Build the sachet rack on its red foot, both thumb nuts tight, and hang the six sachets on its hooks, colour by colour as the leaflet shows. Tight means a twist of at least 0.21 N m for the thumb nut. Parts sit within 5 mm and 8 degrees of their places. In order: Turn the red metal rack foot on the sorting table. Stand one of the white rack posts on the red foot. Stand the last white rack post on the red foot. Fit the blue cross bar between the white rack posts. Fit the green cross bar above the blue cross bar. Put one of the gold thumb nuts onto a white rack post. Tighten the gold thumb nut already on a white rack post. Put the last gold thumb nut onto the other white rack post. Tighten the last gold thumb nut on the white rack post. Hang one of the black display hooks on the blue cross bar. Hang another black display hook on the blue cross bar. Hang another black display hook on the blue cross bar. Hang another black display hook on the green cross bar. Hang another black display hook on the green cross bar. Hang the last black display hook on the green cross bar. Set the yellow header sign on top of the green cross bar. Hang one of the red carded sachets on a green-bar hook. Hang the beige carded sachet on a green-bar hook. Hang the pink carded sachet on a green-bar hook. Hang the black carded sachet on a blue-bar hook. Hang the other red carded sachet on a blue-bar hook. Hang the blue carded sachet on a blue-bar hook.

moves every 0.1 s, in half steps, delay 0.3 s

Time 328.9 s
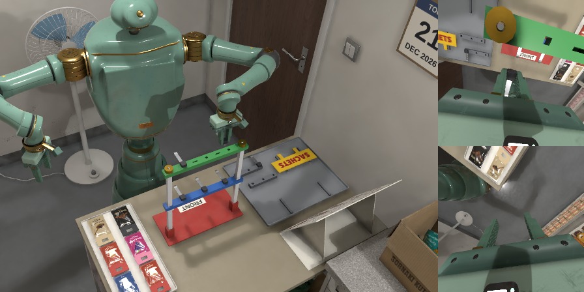C544 R368798510501600500483500401055e315754560 L520796557501600498414500449019e560746620

L441440429
L460470433
L485498438498502501500
L506518453
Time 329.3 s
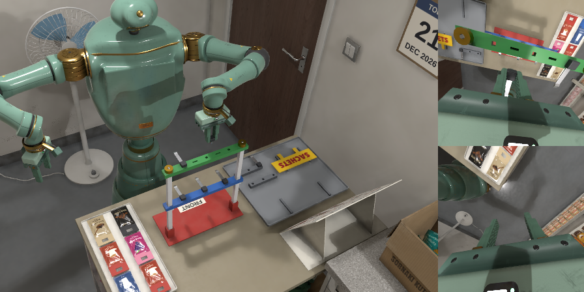C544 R368798510501600500483500401055e315754560 L507780541501600499414500449019e547734604

L514522469498500501500
L511516486
hold
L503500501
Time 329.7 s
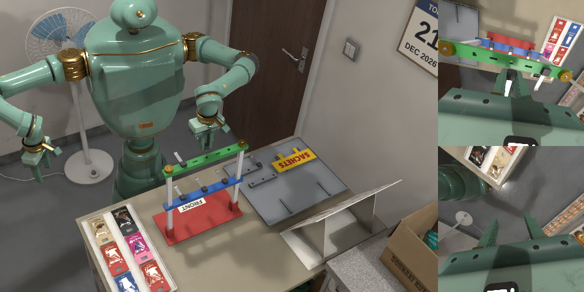C544 R368799509501600500483500401055e315754560 L504779530501600499413500450019e536734594

hold
L503502501
L501506502
L500508500497500499500
